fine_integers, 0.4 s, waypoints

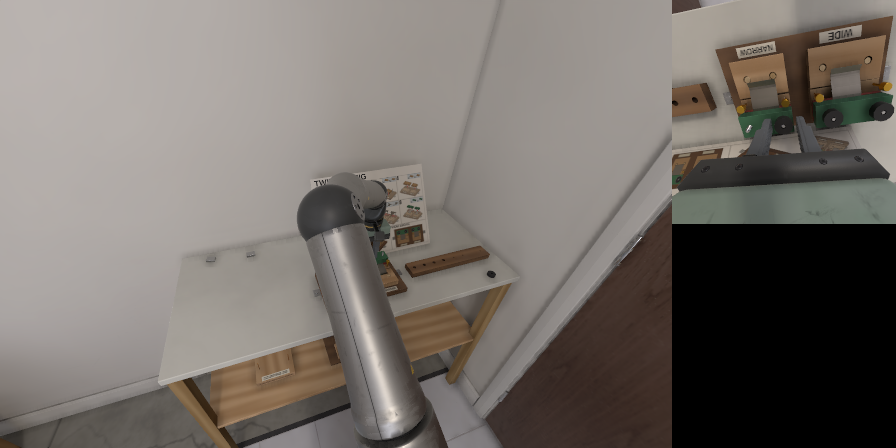R 596 -174 79, 0 0 -100, 8 100 -1, 34. Base. Camera 16 123 677, 77 -25 -59, -31 -95 0
59643,-17399,7948,-1183,-31378,78,3416,0,0,0

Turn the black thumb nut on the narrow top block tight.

59639,-17438,7887,12191,-28958,89,3416,-2,2,0
